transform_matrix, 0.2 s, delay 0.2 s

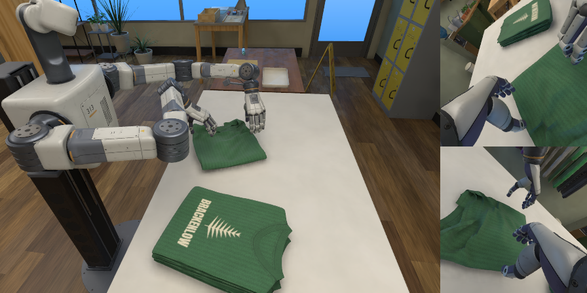R 437 176 112, 0 1 -100, 100 1 0, 71, tips 15 7 124, 21 96 126, 4 90 125, -12 90 122, -28 92 108. L 640 229 108, -3 10 -99, -24 96 10, 70, tips 15 -5 125, 21 -90 126, 4 -89 125, -12 -90 122, -28 -91 109. Base. Camera 577 -725 711, -6 80 -60, 100 5 -3
right matrix: -0.011 1.000 -0.005 0.437 1.000 0.011 0.005 0.176 0.005 -0.005 -1.000 0.112; gripper: 0.071; thumb: 0.015 0.007 0.124; index: 0.021 0.096 0.126; middle: 0.004 0.090 0.125; ring: -0.012 0.090 0.122; little: -0.028 0.092 0.108
left matrix: -0.970 -0.243 -0.028 0.640 -0.245 0.965 0.096 0.229 0.004 0.100 -0.995 0.108; gripper: 0.070; thumb: 0.015 -0.005 0.125; index: 0.021 -0.090 0.126; middle: 0.004 -0.089 0.125; ring: -0.012 -0.090 0.122; little: -0.028 -0.091 0.109
base: 0.000 0.000 0.000

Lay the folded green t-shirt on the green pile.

right matrix: 0.261 0.964 -0.058 0.439 0.965 -0.261 0.011 0.142 -0.004 -0.058 -0.998 0.110; gripper: 0.056; thumb: 0.015 0.020 0.124; index: 0.021 0.090 0.126; middle: 0.004 0.084 0.125; ring: -0.012 0.087 0.122; little: -0.028 0.089 0.109
left matrix: -0.975 -0.222 -0.024 0.649 -0.223 0.969 0.108 0.200 0.000 0.111 -0.994 0.106; gripper: 0.061; thumb: 0.015 -0.011 0.125; index: 0.021 -0.085 0.125; middle: 0.004 -0.086 0.125; ring: -0.012 -0.085 0.122; little: -0.028 -0.087 0.109
